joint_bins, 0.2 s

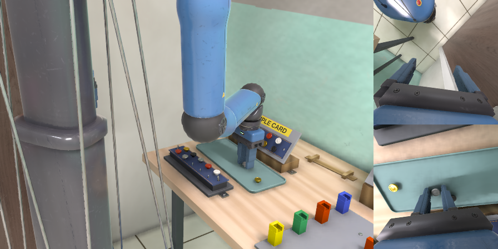R joints 6 -3 94 0 -91 29, 414 -248 19, 0 0 -100, 57 82 0, 29. L joints 24 -4 116 0 -112 -26, 371 341 137, 0 0 -100, 5 100 0, 94. Torso joints 736. Base. Camera -652 -490 617, 84 36 -40, 40 -92 2

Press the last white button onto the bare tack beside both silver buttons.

128 128 128 128 128 128 0 128 128 128 128 128 128 255 128 128 128 128
